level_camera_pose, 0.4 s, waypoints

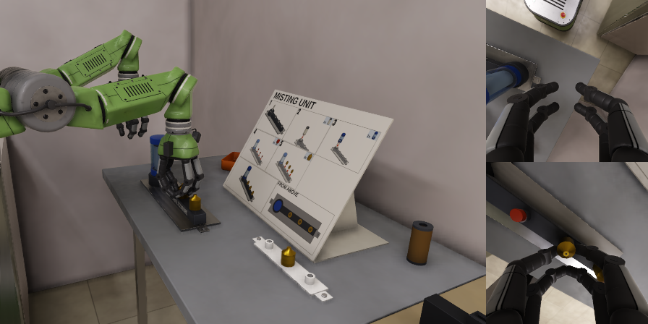R -143 365 901, 0 100 0, 92 0 -40, 19, tips 17 -18 145, 18 17 145, -18 3 143, -18 -6 143. L -332 288 1185, 0 100 0, -76 0 65, 25, tips 19 20 146, 18 -21 147, -18 -20 147, -18 20 146. Base. Camera 418, 1 30 95, 100 -4 0
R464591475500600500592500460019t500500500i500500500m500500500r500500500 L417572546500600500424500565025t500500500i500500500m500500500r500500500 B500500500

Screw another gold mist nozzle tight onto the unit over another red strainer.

R464591476500600500587500451004t501531483i500457472m500465473r500535474 Li500501500r500499500
